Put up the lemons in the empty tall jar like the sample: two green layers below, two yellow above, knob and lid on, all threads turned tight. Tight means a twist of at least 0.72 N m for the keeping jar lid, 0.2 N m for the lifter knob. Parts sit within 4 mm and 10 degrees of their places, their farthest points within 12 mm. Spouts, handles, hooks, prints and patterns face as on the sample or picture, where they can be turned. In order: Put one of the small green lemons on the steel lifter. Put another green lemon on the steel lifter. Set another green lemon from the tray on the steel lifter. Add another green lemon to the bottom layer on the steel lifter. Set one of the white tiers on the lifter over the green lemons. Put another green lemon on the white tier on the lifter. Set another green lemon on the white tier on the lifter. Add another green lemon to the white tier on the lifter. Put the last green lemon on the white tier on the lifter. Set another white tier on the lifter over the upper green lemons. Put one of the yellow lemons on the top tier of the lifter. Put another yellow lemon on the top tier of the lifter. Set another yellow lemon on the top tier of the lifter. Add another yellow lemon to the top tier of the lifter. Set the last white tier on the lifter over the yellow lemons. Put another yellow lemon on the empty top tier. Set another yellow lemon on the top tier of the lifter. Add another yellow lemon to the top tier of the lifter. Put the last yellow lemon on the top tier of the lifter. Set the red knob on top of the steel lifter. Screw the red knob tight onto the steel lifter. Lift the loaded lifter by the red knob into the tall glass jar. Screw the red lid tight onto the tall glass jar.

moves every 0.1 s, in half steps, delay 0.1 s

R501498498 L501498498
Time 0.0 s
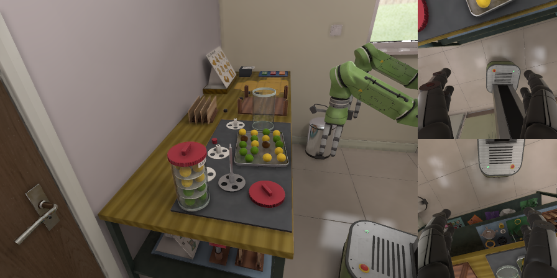C530 R666627514500600500447500415126t518426647i518574647m482574647r482426647e733593488 L609627442500600500553500585126t518574647i518426647m482426647r482574647e672592409

R501494498 L503494500
R503484500e500484500 L503482500e500484500
R503468500e500470500 L501468498e500470500
R503454500e500462500 L501454498e500462500
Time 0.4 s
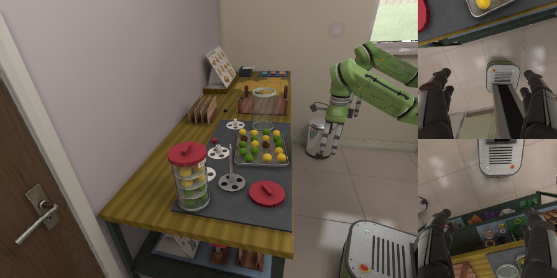C530 R666625514500600500447500415126t518426647i518574647m482574647r482426647e733591488 L609624442500600500553500585126t518574647i518426647m482426647r482574647e672590409

R501450498e500458500 L503450500e500458500
R501452498e500458500 L503452500e500458500
R501452498e501458498 L501454498e501458498
R503454500e500458500 L501454498e500458500
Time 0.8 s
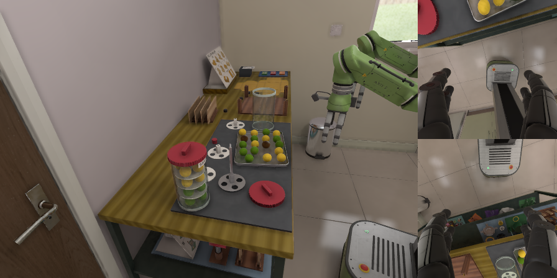C530 R666614514499600500447500415126t518426647i518574647m482574647r482426647e733582488 L609614442500600500553500585126t518574647i518426647m482426647r482574647e672581409

R503454500e500458500 L503454500e500458500
R501456498e500458500 L503454500e500458500
R501462498e500458500 L501462498e500458500
R501476498e500472500 L501476498e500472500
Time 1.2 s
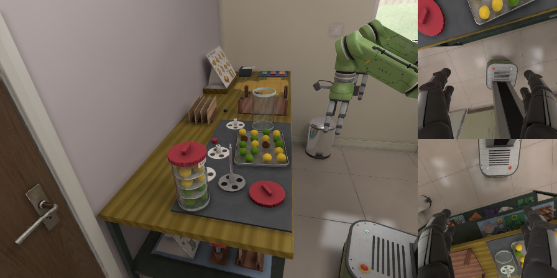C530 R666605514499600500447500415126t518426647i518574647m482574647r482426647e733572488 L609604442500600500553500585126t518574647i518426647m482426647r482574647e672571409

hold
hold
hold
B505504508
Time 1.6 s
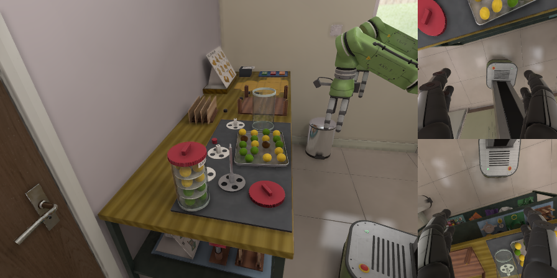C530 R666603514500600500447500415126t518426647i518574647m482574647r482426647e733568488 L609603442500600500553500585126t518574647i518426647m482426647r482574647e672567409

R503498500 B515512524
B526521542
B534528553
B537530556
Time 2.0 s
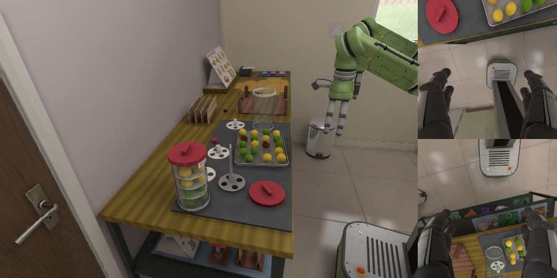C530 R652602508499600500455499411126t518426647i518574647m482574647r482426647e722568488 L601601431499600500545501589126t518574647i518426647m482426647r482574647e667567404

B533527551
B525520539
B513511521
B507505512
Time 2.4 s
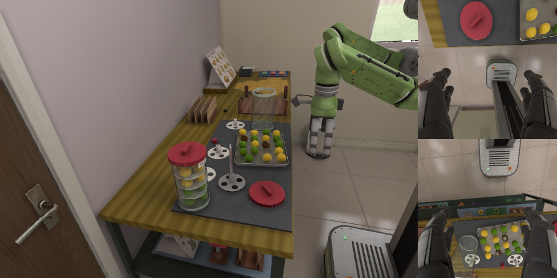C530 R620603493501600501467501406126t518426647i518574647m482574647r482426647e696568484 L581604410501600500533499595126t518574647i518426647m482426647r482574647e654567393

B512506520
B526512537
B537518551
B542521557
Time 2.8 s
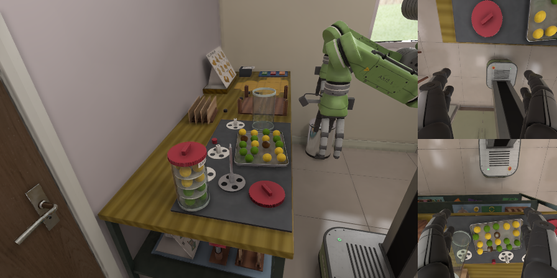C530 R614602488498600500475499403126t518426647i518574647m482574647r482426647e685568483 L582600402498600499525501597126t518574647i518426647m482426647r482574647e650567389

B541521554
B533516542
B518509525
B507503512
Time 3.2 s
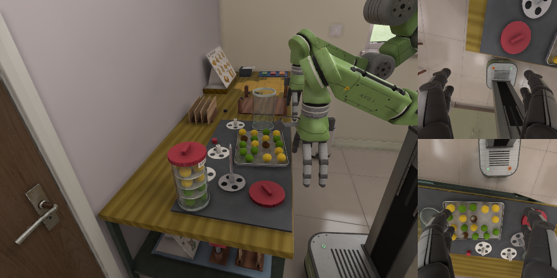C530 R581604469501600501490501401126t518426647i518574647m482574647r482426647e658568477 L561604379502600501510499599126t518574647i518426647m482426647r482574647e638567379

B509502514
B522505529
B535508544
B544510553
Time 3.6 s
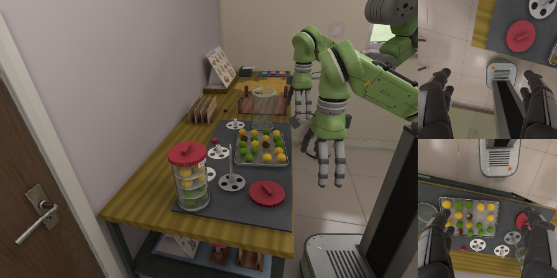C530 R580601465498600499496499400126t518426647i518574647m482574647r482426647e650568475 L567600374498600499504501600126t518574647i518426647m482426647r482574647e635567376

B545510554
B540509547
B529506535
B514503519
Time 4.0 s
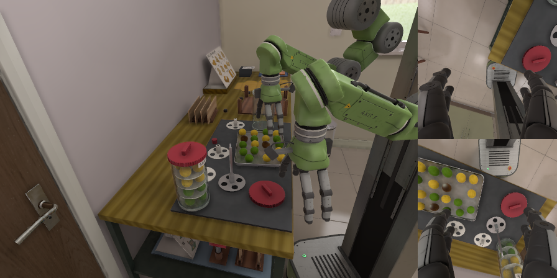C530 R548604444501600500512500401126t518426647i518574647m482574647r482426647e622568468 L548604352502600500488500599126t518574647i518426647m482426647r482574647e624567368

hold
hold
hold
hold
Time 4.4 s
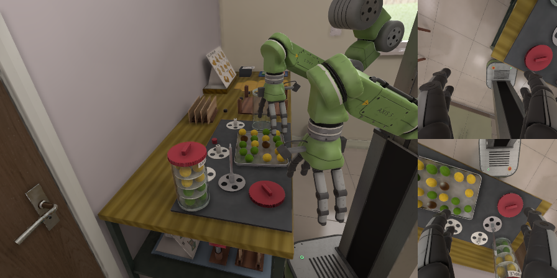C530 R552602444499600500513500401126t518426647i518574647m482574647r482426647e619568466 L555601352499600500486500599126t518574647i518426647m482426647r482574647e624567366

hold
hold
hold
hold
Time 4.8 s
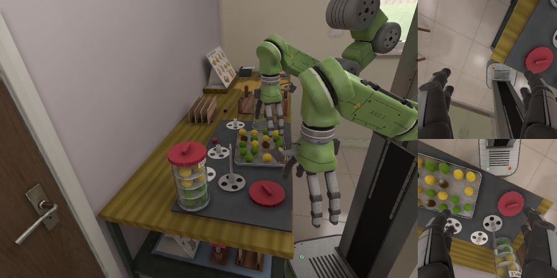C530 R548603443500600500513500401126t518426647i518574647m482574647r482426647e618568466 L551603351501600500487500599126t518574647i518426647m482426647r482574647e622567366

hold
hold
R499506504499500502500t500506500i500494500m500494500r500506500
R493516505499502504500t500512500i500489500m500489500r500511500
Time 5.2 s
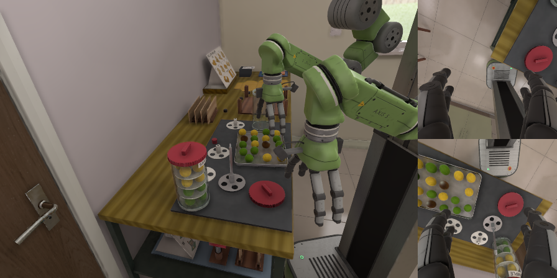C530 R550603443499600500513500401126t518426647i518574647m482574647r482426647e618568466 L553602351500600500487500599126t518574647i518426647m482426647r482574647e622567366

R494526508499504507500t500511500i500489500m500489500r500511500
R495532512498506509500t500509499i500489499m500489499r500511499
R500530513498504509500t500506500i500489500m500489500r500511500e517536504
R501526511498504509500t500505500i500489500m500489500r500511500e517526504
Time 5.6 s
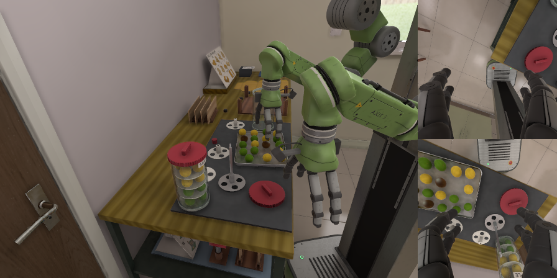C530 R548609445494600499510499401104t518440647i518559647m482559647r482441647e620575466 L552603351500600500487500599126t518574647i518426647m482426647r482574647e622567366

R501526511498504509500t500506500i500488500m500488500r500512500
R498528514498506509500t500507500i500489500m500489500r500511500
R496536517498506509500t500508500i500489500m500489500r500511500
R493544520497508510500t500508500i500488500m500488500r500512500 L500500500
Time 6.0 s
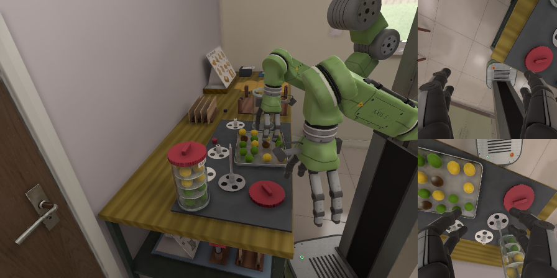C530 R548615448488599497507498400083t518447647i518546647m482546647r482454647e624582467 L552602351500600500487500599126t518574647i518426647m482426647r482574647e622568366

R493554528494514511500t500508500i500488500m500488500r500512500
R491562536494518508500t500509500i500494500m500494500r500506500
R487560547498520496500t500509500i500495500m500495500r500505500
R483556551501518483500t500510500i500496500m500496500r500504500
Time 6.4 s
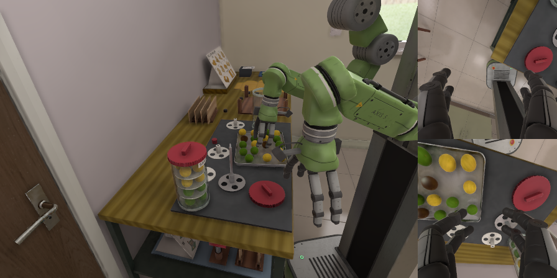C530 R545628455482598495496495400061t518458647i518535647m482535647r482465647e629590468 L552602351500600500487500599126t518574647i518426647m482426647r482574647e622568366

R480556549504512477500t500503500i500494499m500494499r500506499
R477554540506504477500t500514497i500476494m500476494r500524494
R481546526506498484500t500504500i500499500m500499500r500501500
R491536514t500509498i500492498m500492498r500508498
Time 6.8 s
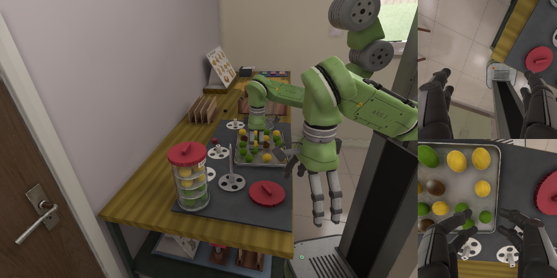C530 R541640464499600499488499401037t518469646i518522644m482522644r482478644e619591466 L552603351500600500487500599126t518574647i518426647m482426647r482574647e622568366

R501520506t500498501i500512502m500512502r500488502
hold
R503498500i500508502m500508502r500492502
hold
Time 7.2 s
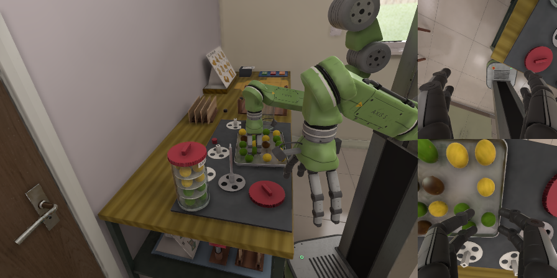C530 R540644466500600499489499401044t518470646i518529646m482529646r482471646e617592466 L552602351500600500487500599126t518574647i518426647m482426647r482574647e622568366

R500504500
R498518499
R498534499
R500540497
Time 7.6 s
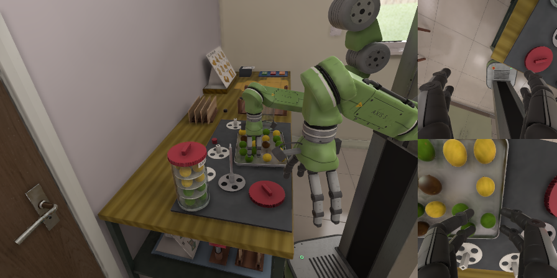C530 R540647466500600500489500401046t518469646i518531647m482531647r482469647e617593466 L552603351500600500487500599126t518574647i518426647m482426647r482574647e622568366

R500538497503498500500
R501522498
R502506501500500500500
hold
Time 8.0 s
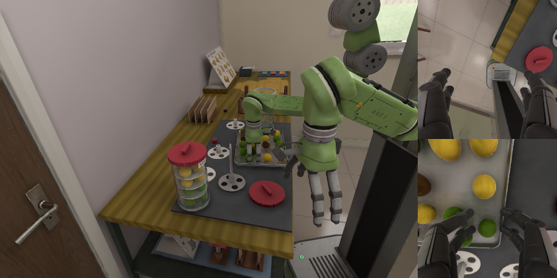C530 R539654465500600501490501400046t518469646i518531647m482531647r482469647e616595466 L552602351500600500487500599126t518574647i518426647m482426647r482574647e622568366

hold
R503500500t500502501i500497500m500497500r500503500
Rt500508501i500495500m500495500r500505500
R503500500t500505500i500495500m500495500r500505500
Rt500506500i500495500m500495500r500505500
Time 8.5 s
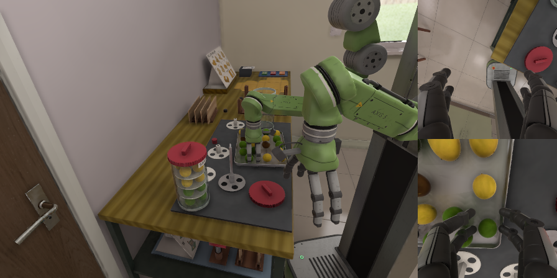C530 R539654465500600500490500401039t518474647i518528647m482528647r482472647e616595466 L552603351500600500487500599126t518574647i518426647m482426647r482574647e622568366

Rt500504500i500495500m500495500r500505500
Rt500501500i500498500m500497500r500502500
Rt500503498i500495498m500494498r500506498
Rt500506498i500491497m500489497r500511497
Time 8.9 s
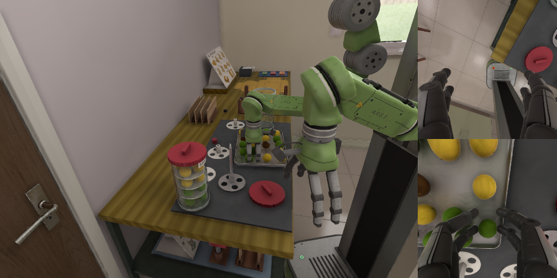C530 R539654465500600500490500401030t518477647i518524647m482526647r482474647e616595466 L552603351500600500487500599126t518574647i518426647m482426647r482574647e622568366

Rt500506498
Rm500490497r500510497
R502496501
R502488501
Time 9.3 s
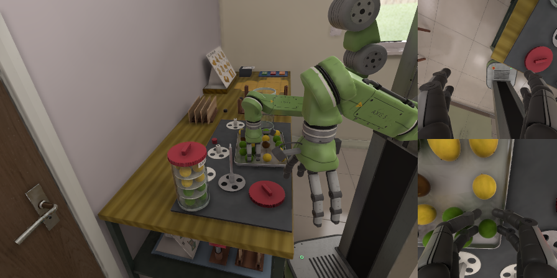C530 R539654465500600500490500401016t518483645i518515644m482524647r482476647e616595466 L552603351500600500487500599126t518574647i518426647m482426647r482574647e622568366

R503472500
R501456498
R500448497499498502500
R498448493499496502500
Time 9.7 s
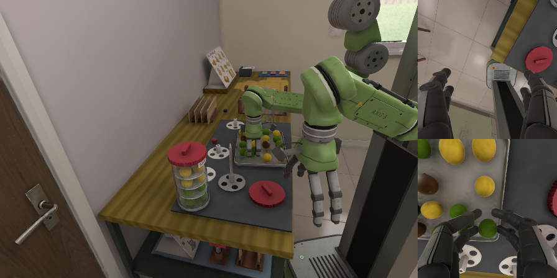C530 R539647465500600500490500401016t518483645i518515644m482524647r482476646e616594466 L552602351500600500487500599126t518574647i518426647m482426647r482574647e622568366

R492464472500490503500
R484484448501480506500
R472496422498470509500
R466498404497466510500
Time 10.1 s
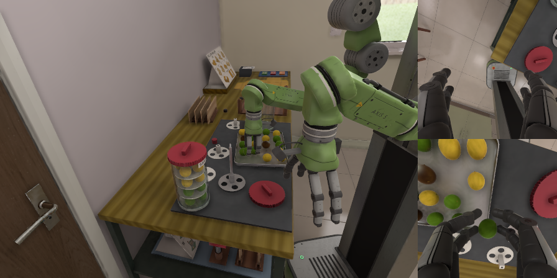C530 R536641457497600500501500400016t518483645i518515644m482524646r482476646e614592466 L552602351500600500487500599126t518574647i518426647m482426647r482574647e622568366

R469496406498466512500
R474496421498470512500e479496488
R484508448498480509500
R492516472498490506500
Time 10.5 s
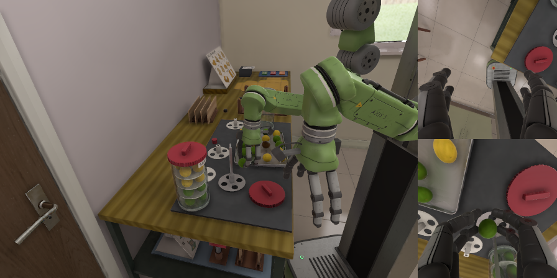C530 R529640438489599498525500403016t518483645i518515644m482524646r482476646e609592463 L552603351500600500487500599126t518574647i518426647m482426647r482574647e622568366

R499512492
R500502500499498502500
R502500501
hold
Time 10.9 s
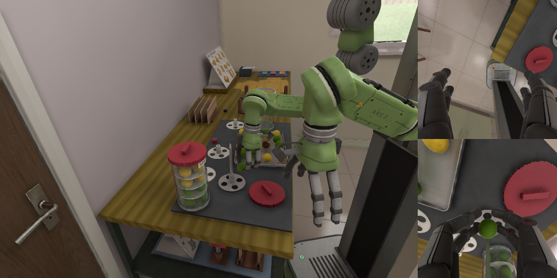C530 R528643436488599497528500404016t518483645i518515644m482524646r482476646e608593462 L552602351500600500487500599126t518574647i518426647m482426647r482574647e622568366

hold
R497512500
R494526501
R493534499
R491536498
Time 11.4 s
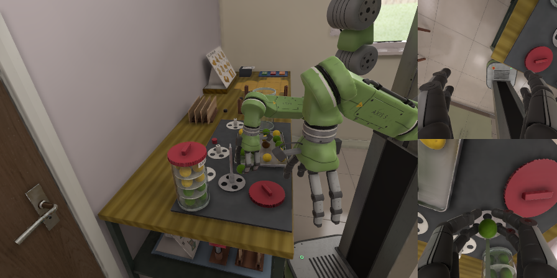C530 R528646436488599497528500404016t518483645i518515644m482524646r482476646e608593462 L552603351500600500487500599126t518574647i518426647m482426647r482574647e622568366

R493532499
R494528501
R497516500
hold
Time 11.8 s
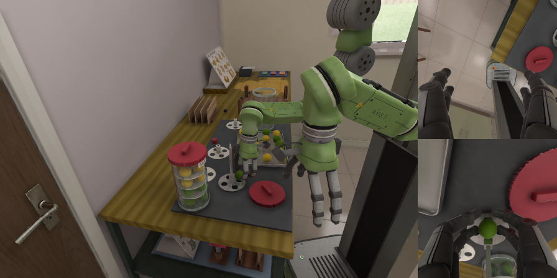C530 R525653435488599497528500404016t518483645i518515644m482524646r482476646e606595462 L552603351500600500487500599126t518574647i518426647m482426647r482574647e622568366

hold
hold
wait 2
R502496501
hold
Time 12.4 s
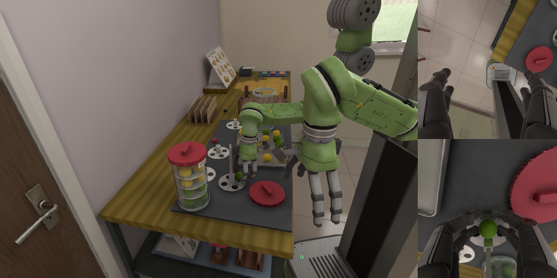C530 R525654435488599497528500404016t518483645i518515644m482524646r482476646e606595462 L552603351500600500487500599126t518574647i518426647m482426647r482574647e622568366

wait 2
Rt500499500i500502500m500492497r500508497
Rt500493501i500507502m500498499r500502499
Rt500488502i500514503m500504500r500496500
Rt500487502i500514503m500506501r500493501
Ri500510501m500507500r500493500
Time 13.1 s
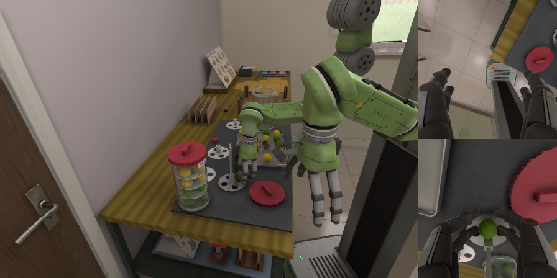C530 R525654435488599497528500404028t518478646i518521646m482526646r482474646e606595462 L552603351500600500487500599126t518574647i518426647m482426647r482574647e622568366

Rm500504500r500496500
hold
Ri500501500
R504490501
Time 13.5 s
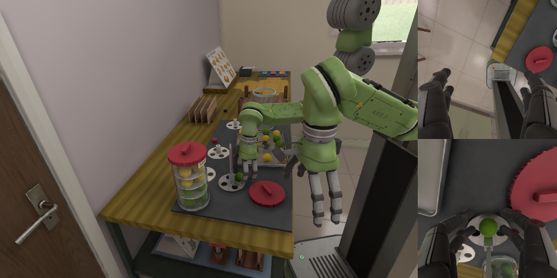C530 R525654435488599497528500404046t518469647i518531647m482531647r482469646e606595462 L552603351500600500487500599126t518574647i518426647m482426647r482574647e622568366

R509474502
R513458503
R517448504
R519450508498504499500
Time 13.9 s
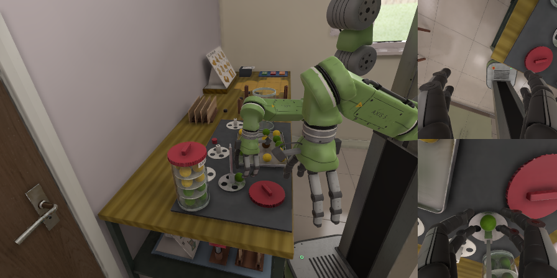C530 R527647436487599497528500404046t518469647i518531647m482531647r482469646e607594462 L552603351500600500487500599126t518574647i518426647m482426647r482574647e622568366

R519460518500512497500
R522474536499528494500
R527492559498544493500
R533504577496556492500
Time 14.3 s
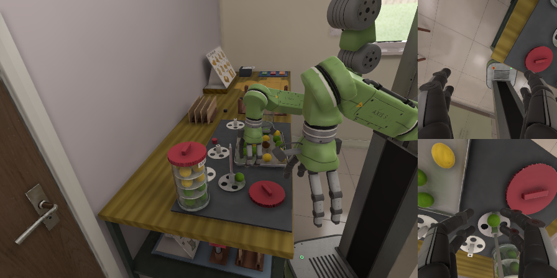C530 R531640442489599497513499401046t518469647i518531647m482531647r482469646e610592464 L552603351500600500487500599126t518574647i518426647m482426647r482574647e622568366

R536506588496564492500
R537504590498566490500
R538502592501568490500
R536502588502566491500
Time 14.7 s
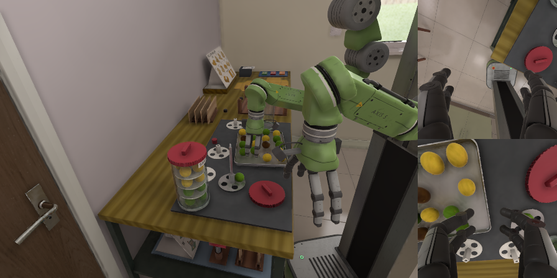C530 R539641461495600498465496406046t518469647i518531647m482531647r482469646e617593466 L552602351500600500487500599126t518574647i518426647m482426647r482574647e622568366

R534504581501560493500
R528510560502546494500
R517518535504530495500
R509518518503516497500
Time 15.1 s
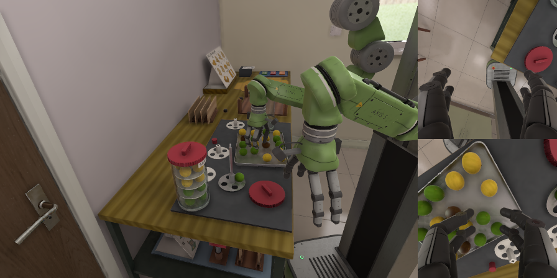C530 R546642476499600500431499428046t518469647i518531647m482531647r482469646e621593465 L552602351500600500487500599126t518574647i518426647m482426647r482574647e622568366

hold
hold
hold
R503518500
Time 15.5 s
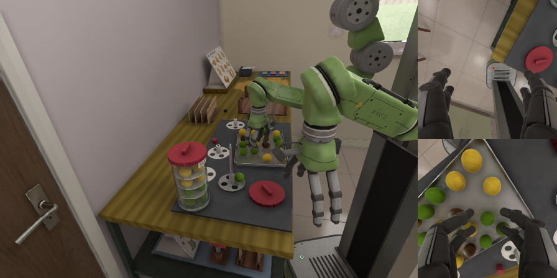C530 R546644477500600500428500431046t518469647i518531647m482531647r482469646e621594465 L552603351500600500487500599126t518574647i518426647m482426647r482574647e622568366

R503538500
R503544500
R503538500499500502500
R503522500
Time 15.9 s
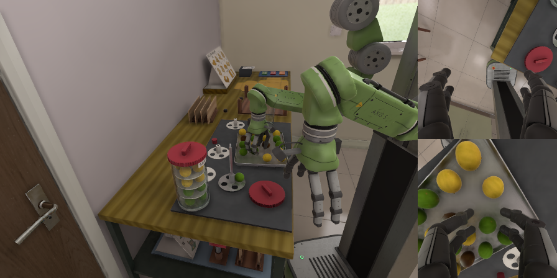C530 R547652477500600500428500431046t518469647i518531647m482531647r482469646e622595465 L552602351500600500487500599126t518574647i518426647m482426647r482574647e622568366

R501506498
hold
hold
R502500501t500503500i500497500m500497500r500502500
Rt500505500i500495500m500492500r500508500
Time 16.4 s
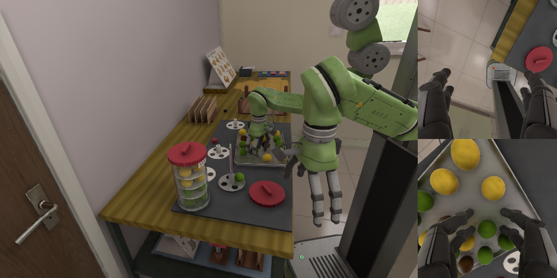C530 R547654477500600500428500431046t518469647i518531647m482531647r482469646e623596465 L552603351500600500487500599126t518574647i518426647m482426647r482574647e622568366

Rt500505500i500495500m500490500r500511500
R503500500t500505500i500495500m500495500r500505500
Rt500505500i500495500m500501500r500499500
Rt500505500i500495500m500501500
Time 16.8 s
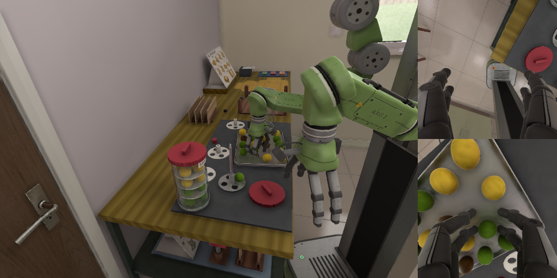C530 R547654477500600500428500431036t518474647i518526647m482526647r482474647e623596465 L552603351500600500487500599126t518574647i518426647m482426647r482574647e622568366

Rt500502499i500496499m500494499r500506499
Rt500504498i500493497m500488497r500512497
Rt500504498i500493497m500487497r500513497
R502498501
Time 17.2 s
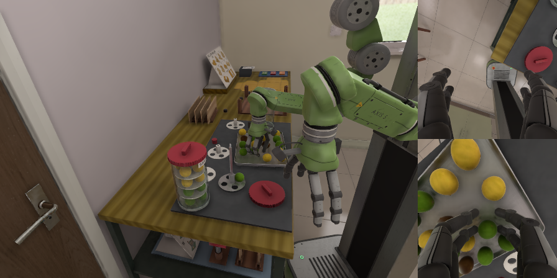C530 R547654477500600500428500431025t518479646i518520646m482525647r482475647e623596465 L552603351500600500487500599126t518574647i518426647m482426647r482574647e622568366

R502494501m500489497
R502488501i500499500
R503472500
R501458498
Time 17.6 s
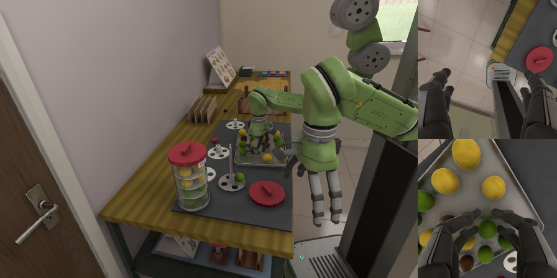C530 R547653477500600500428500431017t518482645i518515644m482525647r482475646e623596465 L552603351500600500487500599126t518574647i518426647m482426647r482574647e622568366

R501454498
R501458493500502500500
R496468471502504501500
R489480444503506503500
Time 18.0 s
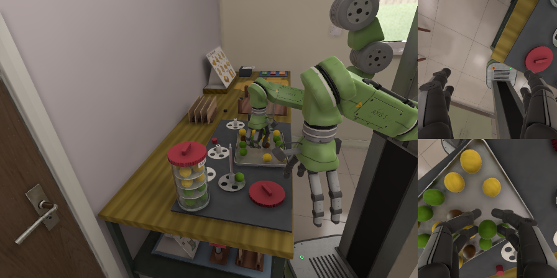C530 R546644476499600500428499431017t518482645i518515644m482525647r482475646e622594465 L552603351500600500487500599126t518574647i518426647m482426647r482574647e622568366

R484490416506510505500
R479496394506516505500
R475500386505520507500
R472504383506522508500
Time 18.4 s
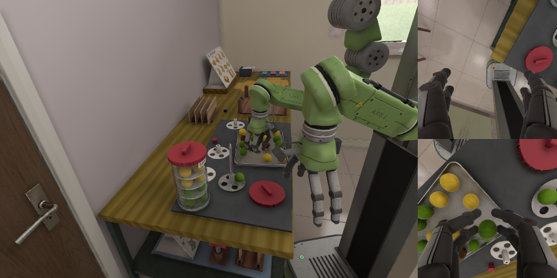C530 R543641459497600505422500437017t518482645i518515644m482525647r482475646e619595466 L552602351500600500487500599126t518574647i518426647m482426647r482574647e622568366

R468506382505526507500
R460506386503530505500
R446502396503530503500
R434498404502530501500
